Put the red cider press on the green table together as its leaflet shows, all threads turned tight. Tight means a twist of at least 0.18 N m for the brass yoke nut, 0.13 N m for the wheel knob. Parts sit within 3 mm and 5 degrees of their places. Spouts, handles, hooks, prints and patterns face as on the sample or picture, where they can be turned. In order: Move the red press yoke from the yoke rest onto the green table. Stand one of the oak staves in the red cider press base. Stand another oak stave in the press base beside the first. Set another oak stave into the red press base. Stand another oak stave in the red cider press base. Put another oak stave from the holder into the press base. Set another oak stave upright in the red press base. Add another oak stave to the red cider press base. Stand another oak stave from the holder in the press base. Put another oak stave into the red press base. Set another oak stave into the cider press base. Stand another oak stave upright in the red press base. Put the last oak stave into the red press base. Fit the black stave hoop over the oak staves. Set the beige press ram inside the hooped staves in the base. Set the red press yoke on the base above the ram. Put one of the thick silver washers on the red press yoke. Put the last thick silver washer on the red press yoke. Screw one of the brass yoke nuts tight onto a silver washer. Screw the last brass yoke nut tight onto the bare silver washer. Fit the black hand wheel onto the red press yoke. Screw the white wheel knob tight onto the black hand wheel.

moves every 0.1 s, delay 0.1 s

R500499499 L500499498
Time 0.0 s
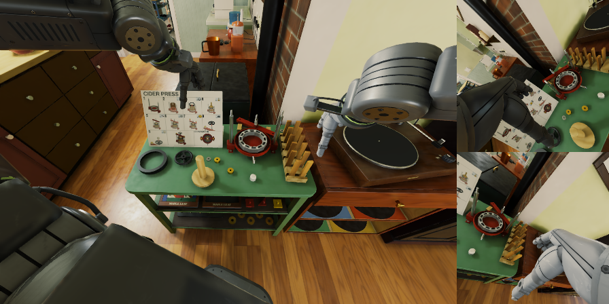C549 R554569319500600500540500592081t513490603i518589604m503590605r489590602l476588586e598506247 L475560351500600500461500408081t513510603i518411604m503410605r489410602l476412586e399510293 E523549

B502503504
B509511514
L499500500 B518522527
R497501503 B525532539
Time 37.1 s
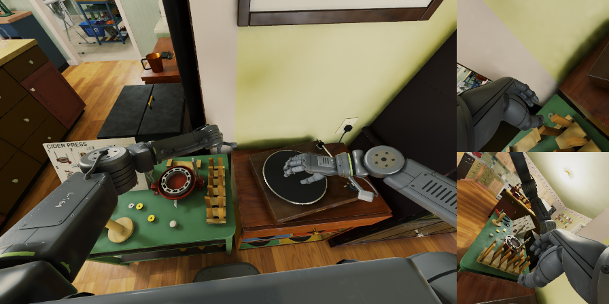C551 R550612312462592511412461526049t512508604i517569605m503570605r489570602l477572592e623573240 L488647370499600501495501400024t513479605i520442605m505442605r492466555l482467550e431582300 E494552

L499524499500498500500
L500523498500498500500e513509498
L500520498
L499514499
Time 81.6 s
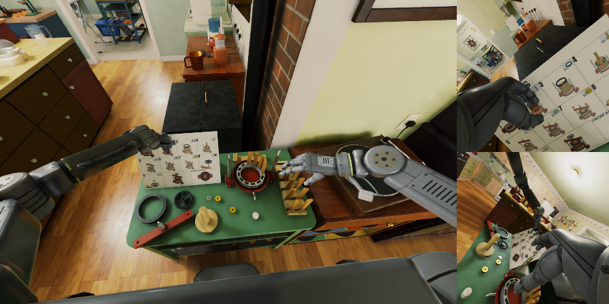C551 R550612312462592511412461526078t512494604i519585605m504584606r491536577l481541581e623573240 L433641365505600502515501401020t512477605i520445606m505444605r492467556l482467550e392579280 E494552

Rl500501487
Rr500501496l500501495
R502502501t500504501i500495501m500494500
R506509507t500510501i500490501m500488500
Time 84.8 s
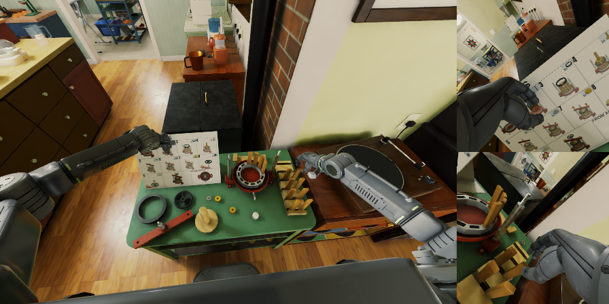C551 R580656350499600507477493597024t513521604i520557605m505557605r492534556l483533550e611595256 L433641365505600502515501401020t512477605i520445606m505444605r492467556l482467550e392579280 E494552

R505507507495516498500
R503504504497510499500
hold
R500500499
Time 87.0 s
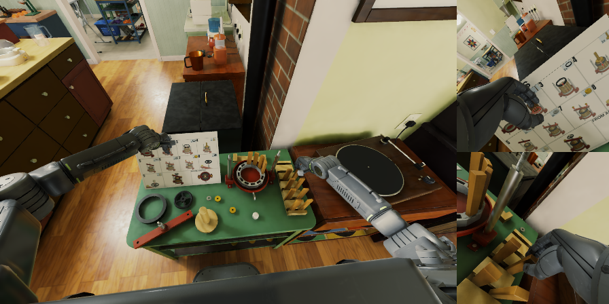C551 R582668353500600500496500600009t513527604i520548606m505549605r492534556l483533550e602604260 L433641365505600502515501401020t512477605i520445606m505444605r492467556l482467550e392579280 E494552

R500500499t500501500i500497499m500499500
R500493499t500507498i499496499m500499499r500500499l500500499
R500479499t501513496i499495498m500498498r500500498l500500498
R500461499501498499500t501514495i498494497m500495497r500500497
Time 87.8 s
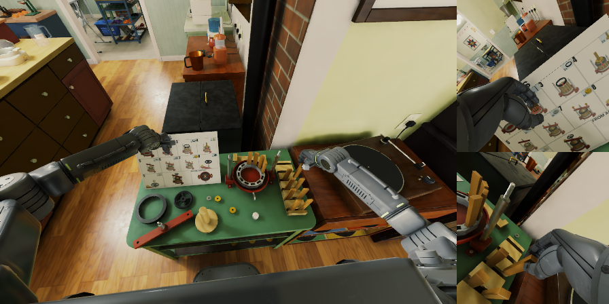C551 R582653353502600502492498600005t513529604i520546605m505547605r492533553l482533547e608597258 L433641365505600502515501401020t512477605i520445606m505444605r492467556l482467550e392579280 E494552

R476440486505489498500
R462453479505489499500r500500498l500500498
R450470473505489499500
R442484471505490499500
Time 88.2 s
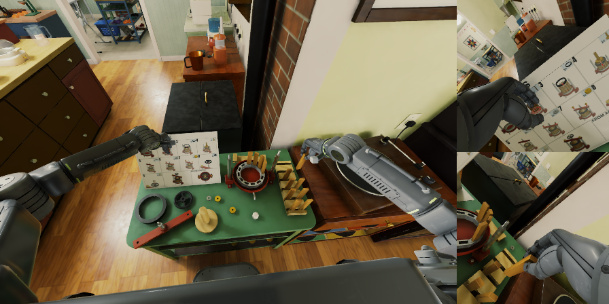C551 R576633350503600509480492598005t513528604i521545606m506547605r492533550l483533545e615588257 L433641365505600502515501401020t512477605i520445606m505444605r492467556l482467550e392579280 E494552

R437495471505490500500r500501498l500501499
R434499478505490500500
R433502489506489500500
R433502504506489500500
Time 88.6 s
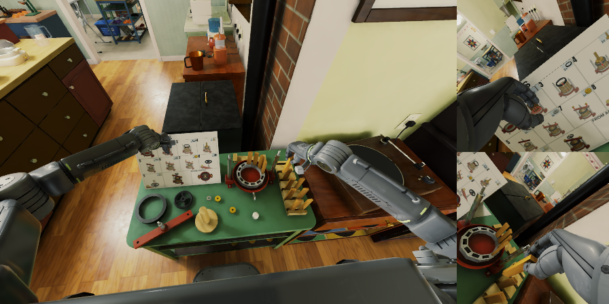C551 R556630342503599515469487594005t513528604i521545606m506547605r492534548l482534544e612593257 L433641365505600502515501401020t512477605i520445606m505444605r492467556l482467550e392579280 E494552

R436503518506489500500t502513496r499501499l500501499
R440504530506490501500
R445506538506490501500
R451515540506490501500
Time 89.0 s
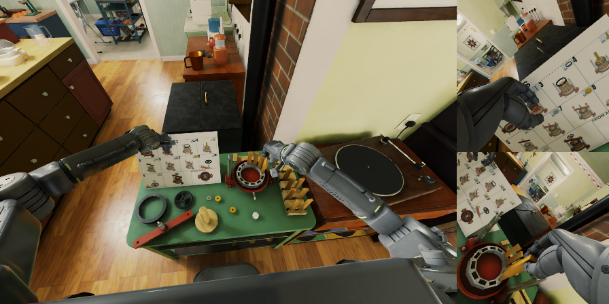C551 R538631345502598521459482589005t513528604i521545606m506547605r492535548l482534543e599605265 L433641365505600502515501401020t512477605i520445606m505444605r492467556l482467550e392579280 E494552

R460528538506490501500
R472540531506490501500
R485546521505492501500
R496545511504494501500
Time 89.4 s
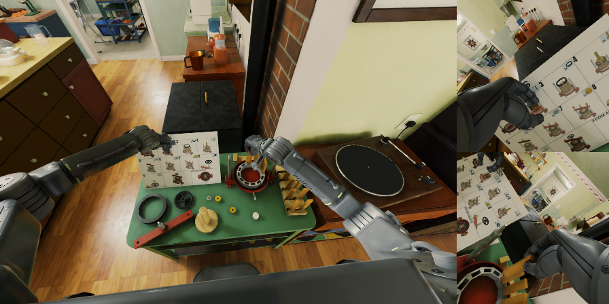C551 R521638359498596527448476582005t513528604i521545606m506547605r491535547l482535543e586610274 L433641365505600502515501401020t512477605i520445606m505444605r492467556l482467550e393579280 E494552

R502537504
R504526501
R503514499501499500500t503513496r500501500
hold
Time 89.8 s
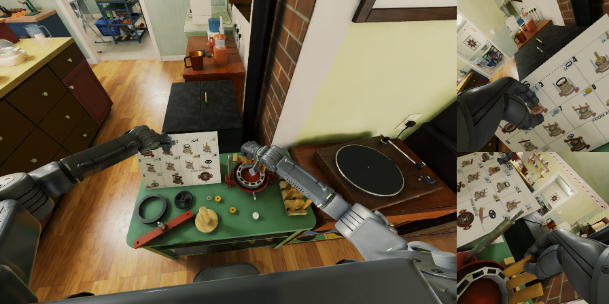C551 R519651363496595530444473578005t513528604i521545606m506547605r491535547l482535543e583612274 L433641365505600502515501401020t512477605i520445606m505444605r492467556l482467550e392579280 E494552

hold
hold
hold
hold
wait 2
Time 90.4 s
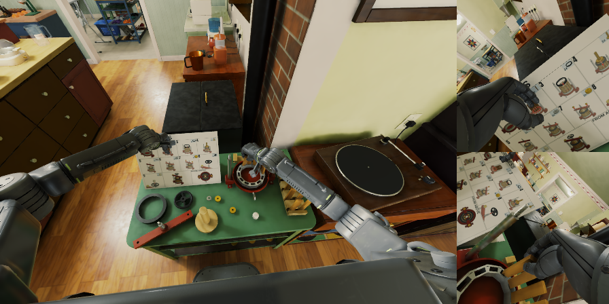C551 R520653363496595531443473578005t513528604i521546606m506547605r491536547l482535543e583612274 L433641365505600502515501401020t512477605i520445606m505444605r492467556l482467550e393579280 E494552

R501499500
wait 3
R501499499502504502500
R501499500503507504500
R501501499503507504500
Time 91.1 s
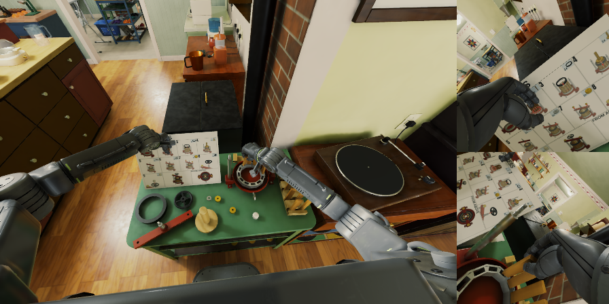C551 R520653363496595531444472578005t513528604i521546606m506547605r491536547l482535543e583612273 L433641365505600502515501401020t512477605i520445606m505444605r492467556l482467550e393579280 E494552

R500504499
R500505499
R500505499
R500503497
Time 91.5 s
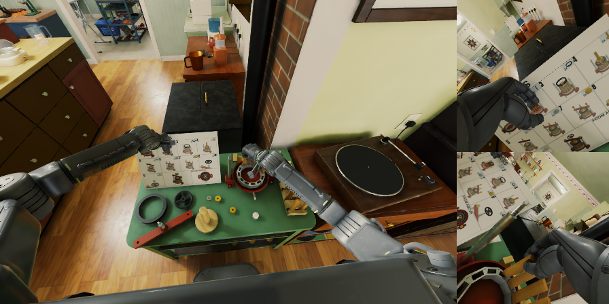C551 R520654363494594534450468580005t513528604i521546606m506547605r491536547l482535543e581615271 L433641365505600502515501401020t512477605i520445606m505444605r492467556l482467550e393579280 E494552

R500501494
R499500493
R500500494499500500500
R499500502494500499500
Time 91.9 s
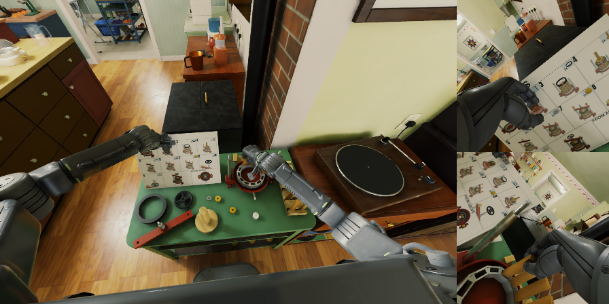C551 R520655362494594534450468581005t513528604i521546606m506547605r491536547l482535543e580615269 L433641365505600502515501401020t512477605i520445606m505444605r492467556l482467550e393579280 E494552

R498499510488500498500
R497498517484500498500
R497497519482500497500
R497497518482500497500t504513496i497492497m499495499
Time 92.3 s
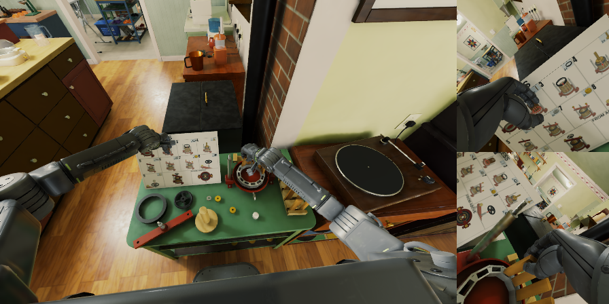C551 R519655364496597524450477583005t513528604i521545606m506547605r491536547l482535543e579613275 L433641365505600502515501401020t512477605i520445606m505444605r492467556l482467550e393579280 E494552

R497498516484500497500
R499498511489500499500
R499501506
R501509503498500500500
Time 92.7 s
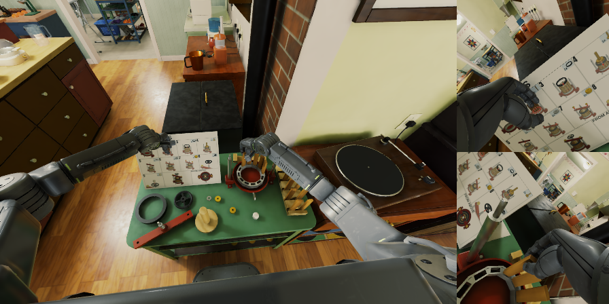C551 R519655369498600505449495586005t514528605i520546606m505547606r491536547l482535543e575608286 L433641365505600502515501401020t512477605i520445606m505444605r492467556l482467550e393579280 E494552

R501517501
R500515500
R500509499
hold
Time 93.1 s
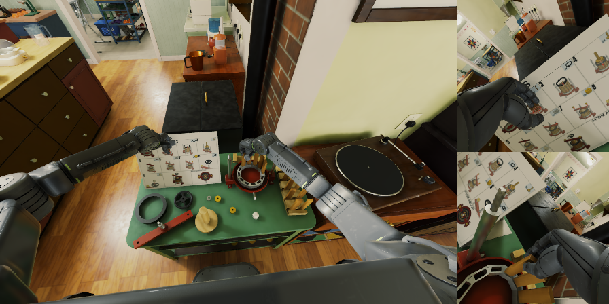C551 R519659370498600503449496586005t514528605i520546606m505547606r491536547l482535543e572608287 L433641365505600502515501401020t512477605i520445606m505444605r492467556l482467550e393579280 E494552

hold
R501500499t502513496
hold
Rt501507498i499496499m500498499
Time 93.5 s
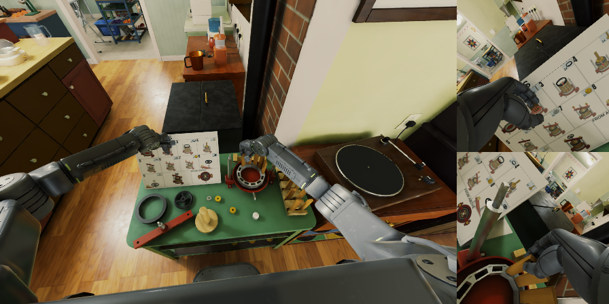C551 R519660370499600504449496586005t514528605i520546606m505547606r491536547l482535543e572608286 L433641365505600502515501401020t512477605i520445606m505444605r492467556l482467550e393579280 E494552

R500500499t501500500i501500500m500499500
Rt501499500i500501500m500501500
Rt501498500i500502500m500502500
Rt500498500i499502500m500503500
Rt500498500i499503500m500503500
Rt500495500i500509500m500507500r500500501l500500501
Rt499497499i500508499r500498505l500498505
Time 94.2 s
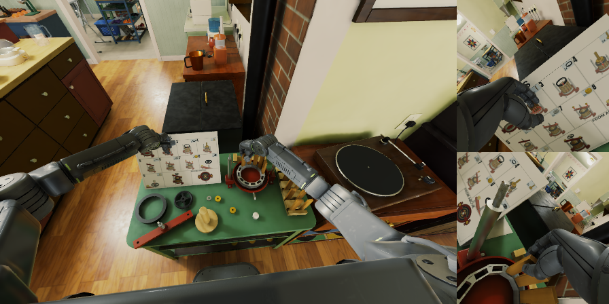C551 R519660370499600504449496586012t514525605i520549606m505550606r491536547l482535543e572608286 L433641365505600502515501401020t512477605i520445606m505444605r492467556l482467550e393579280 E494552

Ri500505499r500499504l500499503
Rt499500500
R501498499r500500502l501499502
R501487499m500500499l501499503
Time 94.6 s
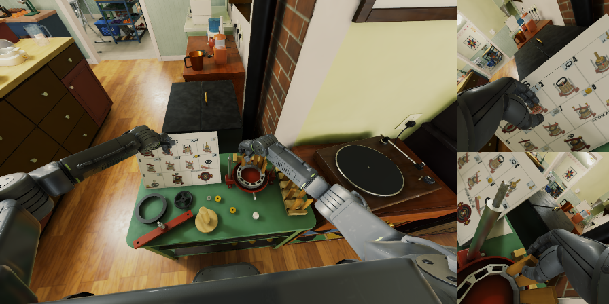C551 R519660370499600504449496586021t513522604i520556605m505556606r492534551l481534546e572608286 L433641365505600502515501401020t512477605i520445606m505444605r492467556l482467550e393579280 E494552

R503473498500501500500t500499500i500502500m500502499
R511459496500503500500r500500502
R522453492500507500500m500502500l500500501
R537455487499509500500r500500502e536488492
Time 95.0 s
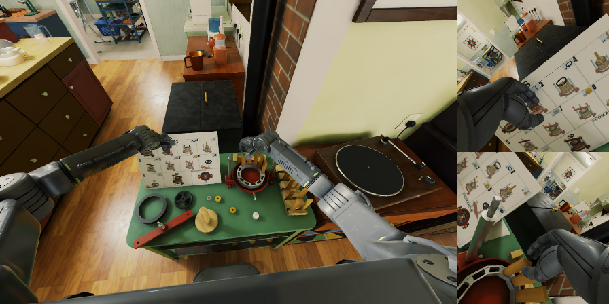C551 R520653370499600504450496587023t513522604i520557605m505557605r492534553l482533549e575607286 L433641365505600502515501401020t512477605i520445606m505444605r492467556l482467550e393579280 E494552

R548461483499510500500
R556469481499511500500
R559473480499511499500
R560476479499511499500
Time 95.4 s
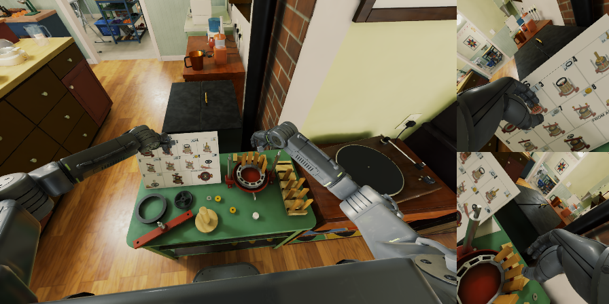C551 R533640365499600503460496592024t513521604i520558605m505558605r492534555l482533550e588603282 L433641365505600502515501401020t512477605i520445606m505444605r492467556l482467550e392579280 E494552

R561477479499511499500
R561479479499511500500
R561485479499511500500
R556503481499511500500
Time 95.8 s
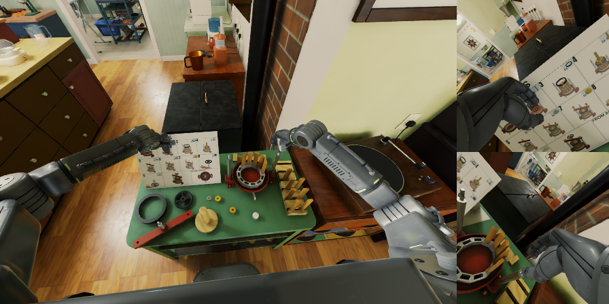C551 R553632359500600503472497596024t513521604i520558605m505558605r492534555l482533550e602597273 L433641365505600502515501401020t512477605i520445606m505444605r492467556l482467550e392579280 E494552

R548523484498510500500
R533543489498510499500
R518554493499510499500
R507556496499510499500
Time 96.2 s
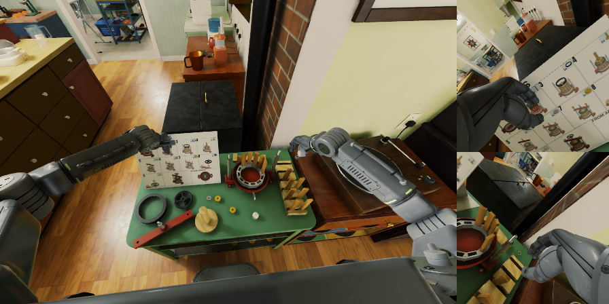C551 R569637354500600501484499599024t513521604i520558605m505558605r492534555l482533550e609593264 L433641365505600502515501401020t512477605i520445606m505444605r492467556l482467550e392579280 E494552

R502551497500509499500
R500540498500507499500
R499529498500505500500
R499517499
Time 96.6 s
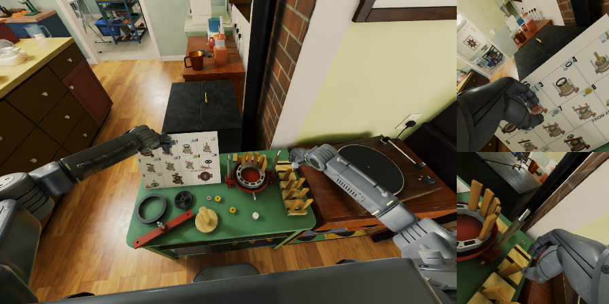C551 R571654353500600500494500600024t513521604i520558605m505558605r492534555l482533550e605600261 L433641365505600502515501401020t512477605i520445606m505444605r492467556l482467550e392579280 E494552

hold
hold
hold
hold
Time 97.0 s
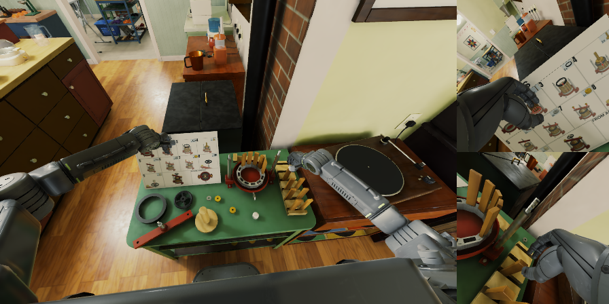C551 R571659353500600500496500600024t513521604i520558605m505558605r492534555l482533550e603603261 L433641365505600502515501401020t512477605i520445606m505444605r492467556l482467550e392579280 E494552

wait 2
R500509499500501500500
R500518499500502500500t500503500i500497500m500498500
R499525498t500505500i500495500m500495500
R499524498
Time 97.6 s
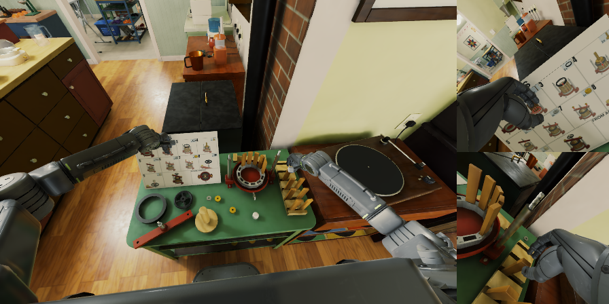C551 R571661353500600500497500600023t513522604i520557605m505557605r492534555l482533550e602604261 L433641365505600502515501401020t512477605i520445606m505444605r492467556l482467550e392579280 E494552

R499517499t500504500i500495500m500495500
Rt500504500i500495500m500495500
Rt500504500i500495500m500495500
R500500499t500504500i500495500m500495500
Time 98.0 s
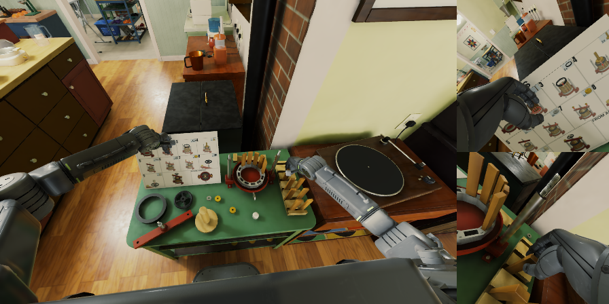C551 R571668353500600500498500600010t513528604i520550605m505550605r492534555l482533550e599606261 L433641365505600502515501401020t512477605i520445606m505444605r492467556l482467550e392579280 E494552

Rt500501500i500494500m500495500
Rt500503499i500498499m500499499
R500492499t501508497i499498498m500498498r500500499l500500499
R500480499t501514496i499497498m500497498r500500497l501500498
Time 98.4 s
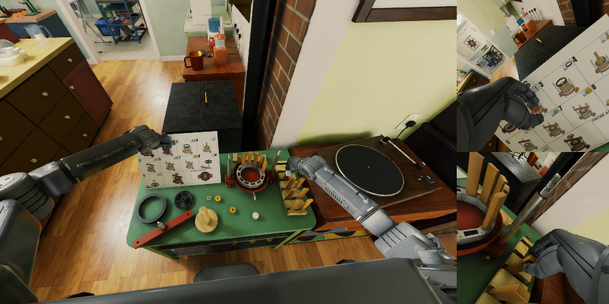C551 R571668353500600500498500600007t513528605i520547606m505548605r492534555l482533550e599606261 L433641365505600502515501401020t512477605i520445606m505444605r492467556l482467550e392579280 E494552

R500465498501497499500t501513496i499495498m500496498
R499454497503490499500i499494498m499495498l501501498e522476501
R494450494505484498500m499494497r500500498l501500498e526471500
R488451490505480498500r500500498
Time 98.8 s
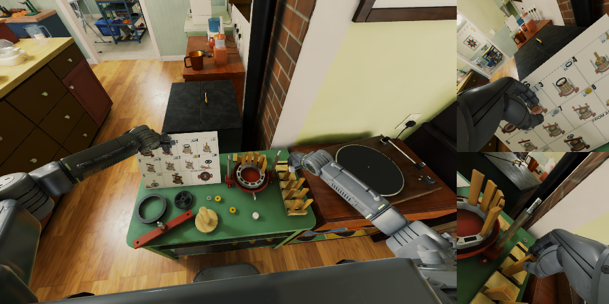C551 R571657352501600502492498600006t513530604i520548605m505548605r492534552l483533547e603603261 L433641365505600502515501401020t512477605i520445606m505444605r492467556l482467550e392579280 E494552

R478458483505478499500r500500498l500500498
R470468477505478499500
R463480472506477500500i499493498r500500498l500500498
R458491470506477500500
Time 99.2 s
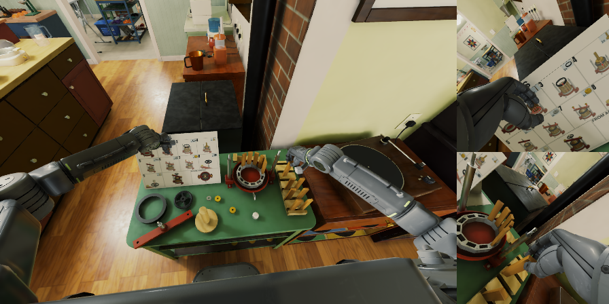C551 R564644348502600509469492595005t513530604i520548605m505548605r492534550l482533545e610594259 L433641365505600502515501401020t512477605i520445606m505444605r492467556l482467550e392579280 E494552

R455499472506477500500
R452503477506478501500r500501498l500501499
R450505486506478501500
R449506497506478502500
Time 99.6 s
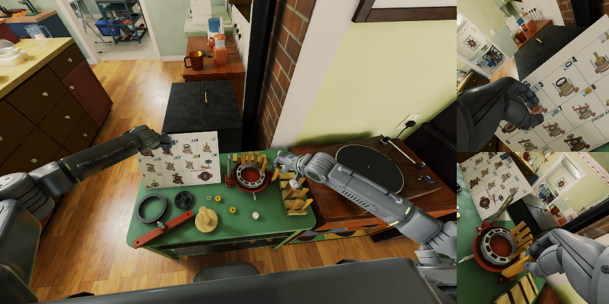C551 R549643340499599516446486583005t513530604i520548606m505548605r492534548l482533544e611593258 L433641365505600502515501401020t512477605i520445606m505444605r492467556l482467550e392579280 E494552

R451506509506478502500
R454505520506478502500
R458505527505478502500
R461505532505478503500
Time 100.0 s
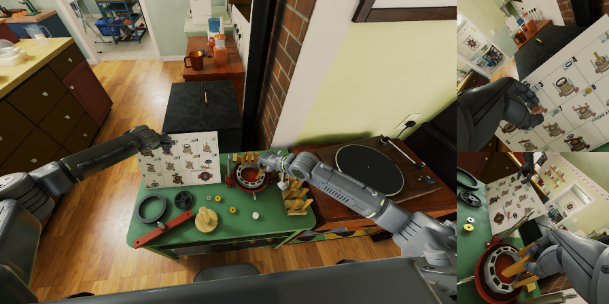C551 R533646344493597521427480565005t513530604i520548606m505548605r492535548l482534543e605598264 L433641365505600502515501401020t512477605i520445606m505444605r492467556l482467550e392579280 E494552

R465506534505479503500
R468508534505480504500
R475511528505484503500
R485514518
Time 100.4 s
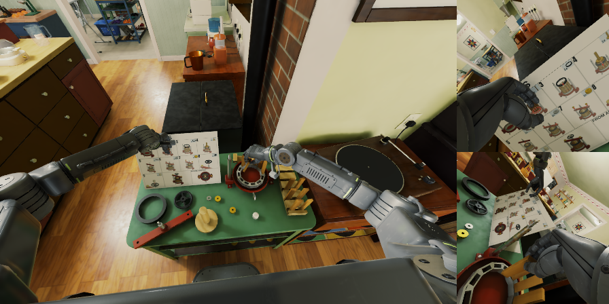C551 R522648353486596523415476547005t513530604i520548606m505548605r492535548l482534543e596599278 L433641365505600502515501401020t512477605i520445606m505444605r492467556l482467550e392579280 E494552

R494513509
R499509502
hold
hold
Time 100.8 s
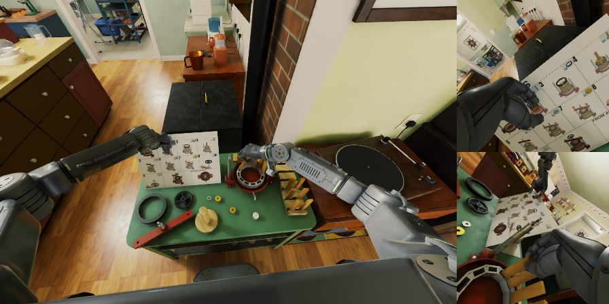C551 R518653358482595525412473539005t513530604i520548606m505548605r492535548l482534543e591600282 L433641365505600502515501401020t512477605i520445606m505444605r492467556l482467550e392579280 E494552

hold
hold
R501499499502501503500
R501499499503502506500
R502502498
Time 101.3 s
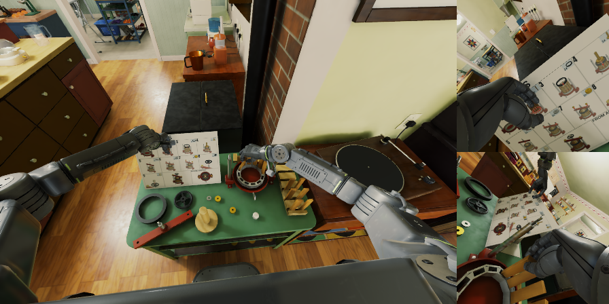C551 R519653358481595526413471540005t513530604i520548606m505548605r492535548l482534543e591601282 L433641365505600502515501401020t512477605i520445606m505444605r492467556l482467550e393579280 E494552

R501505498
R501505499
R500504498
R501504497i498493497m500495498r499501499l500501499
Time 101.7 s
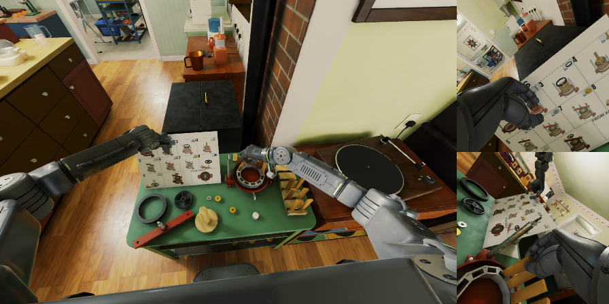C551 R519654359477593528414467540005t513530604i520548606m505548605r492535548l482534543e591602280 L433641365505600502515501401020t512477605i520445606m505444605r492467556l482467550e392579280 E494552

R501505495
R502505494
R501504495
R497502501495500496500
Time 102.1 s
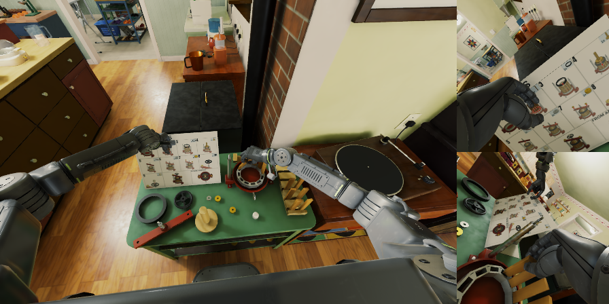C551 R519654357477593528414467540005t512530604i519547605m505548604r491536547l482535543e591602280 L433641365505600502515501401020t512477605i520445606m505444605r492467556l482467550e392579280 E494552

R491501508490500492500
R487501513487500489500t502512496m500497499r500501500
R486502515485500488500
R487503515485500488500
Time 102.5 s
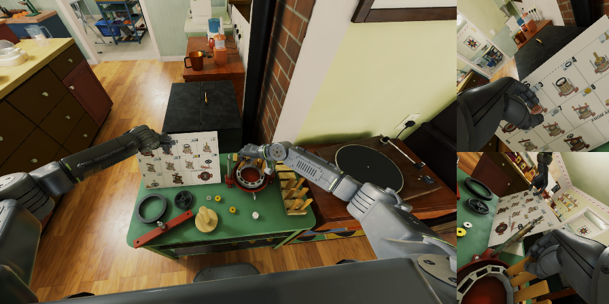C551 R517654360484597518412478543005t512530604i519547605m505548604r491536547l482535543e588601284 L433641365505600502515501401020t512477605i520445606m505444605r492467556l482467550e392579281 E494552

R488503514487500489500
R492501509492500492500
R496502504
R499510502
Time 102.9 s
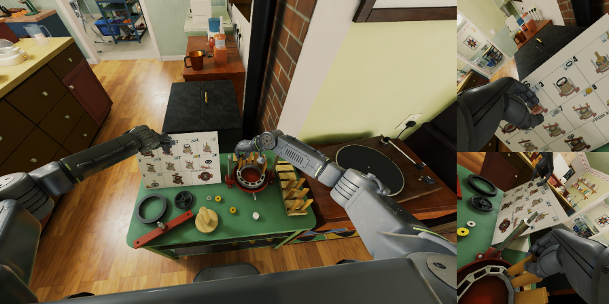C551 R514655363495600505411494545005t513530604i519547605m506548605r491536547l482535543e580598292 L433641365505600502515501401020t512477605i520445606m505444605r492467556l482467550e393579280 E494552

R500519501499500499500
R500518500
hold
hold
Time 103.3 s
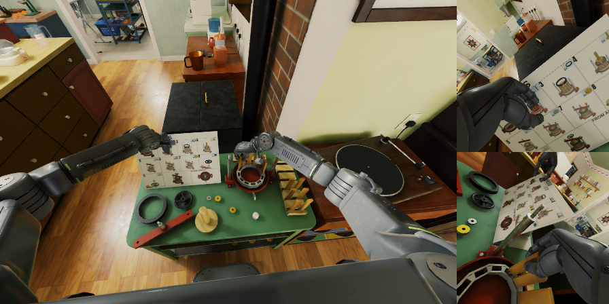C551 R514659364496600504411495545005t513530604i519547605m506548605r491536547l482535543e577599294 L433641365505600502515501401020t512477605i520445606m505444605r492467556l482467550e393579280 E494552

hold
hold
hold
R500499499
R500494499
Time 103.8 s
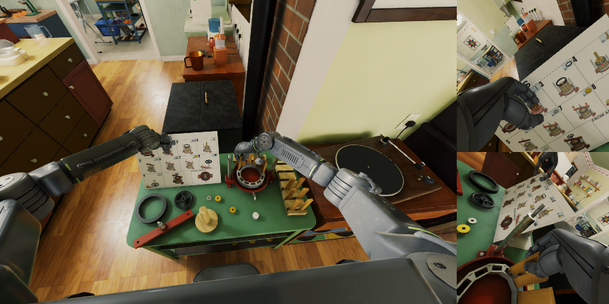C551 R514659364496600504411495545005t513530604i519547605m506548605r491536547l482535543e576599294 L433641365505600502515501401020t512477605i520445606m505444605r492467556l482467550e393579280 E494552

R501490499
R501487499
R501489499
Ri500495498m499495498
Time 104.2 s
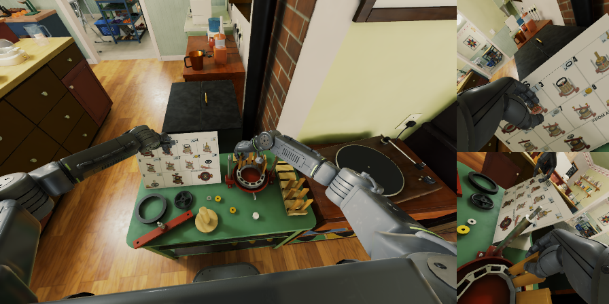C551 R514657364497600504411495545005t513530604i519547605m506548605r491536547l482535543e578598293 L433641365505600502515501401020t512477605i520445606m505444605r492467556l482467550e393579279 E494552

hold
hold
hold
R504501493505500505500
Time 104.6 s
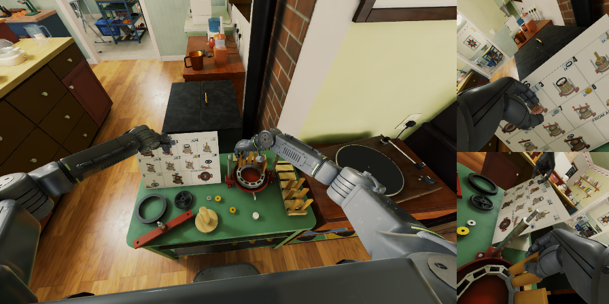C551 R514655364497600504411495545006t513530604i520547605m505548605r491536547l482535543e578598294 L433641365505600502515501401020t512477605i520445606m505444605r492467556l482467550e392579280 E494552

R508503487511501510500
R512504483515502514500
R513505482515502515500
R510506487511502511500
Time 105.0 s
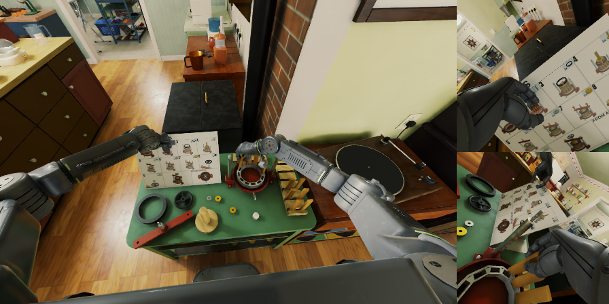C551 R515656361488598513412484544006t513530604i520547605m505548605r491536547l482535543e584601288 L433641365505600502515501401020t512477605i520445606m505444605r492467556l482467550e393579279 E494552

R506507493
R502507497
hold
R501503497
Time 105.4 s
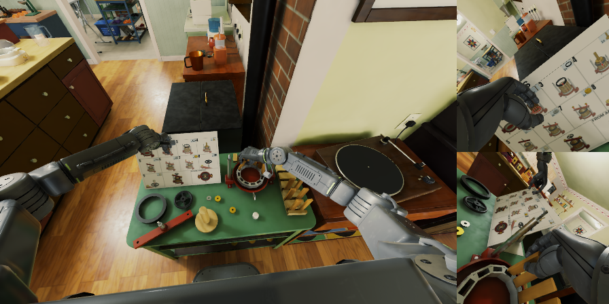C551 R517658359479595523415471544006t513530604i520547605m505548605r491536547l482535543e587604282 L433641365505600502515501401020t512477605i520445606m505444605r492467556l482467550e392579280 E494552

R502501494
R503501493
R502500494
R498499500495500497500
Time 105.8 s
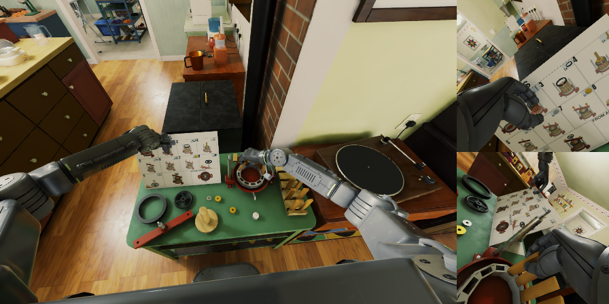C551 R518659358479595523415471544006t513530604i520547605m505548605r491536547l482535543e588604280 L433641365505600502515501401020t512477605i520445606m505444605r492467556l482467550e392579280 E494552

R493498506491500493500
R490498510487500489500
R489498512485500487500
R490498512486500488500
